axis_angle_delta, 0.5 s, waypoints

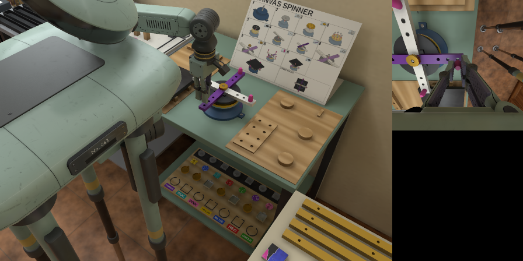R 484 -33 127, 0 0 -100, -100 1 0, 14. Base. Camera -212 -548 836, 55 44 -71, 61 -79 -1

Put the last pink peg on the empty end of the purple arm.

position: 0.1 0.0 -2.3; gripper: 0.7
base: 0.0 0.0 0.0
